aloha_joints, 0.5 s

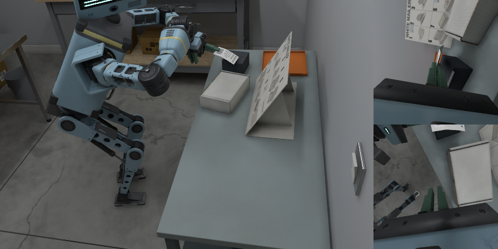R joints 134 48 -78 115 98 -90 11, 492 -172 975, 20 21 -96, 84 -54 5, 10. L joints 113 27 -89 112 5 -57 -8, 617 -29 934, 85 -48 -22, -19 10 -98, 0. Torso joints 306. Base. Camera 419 -1700 1832, 0 78 -62, 99 -8 -10
[1.978, 0.468, -1.556, 1.959, 0.091, -0.992, -0.143, 0.00, 2.330, 0.839, -1.353, 2.000, 1.718, -1.567, 0.188, 0.09, 0.306, 0.000, 0.000, 0.000]

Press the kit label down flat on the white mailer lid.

[1.930, 0.128, -1.580, 1.754, -0.028, -1.076, -0.093, 0.00, 2.312, 0.692, -1.438, 1.458, 1.675, -1.713, -0.207, 0.09, 0.306, 0.000, 0.000, 0.000]
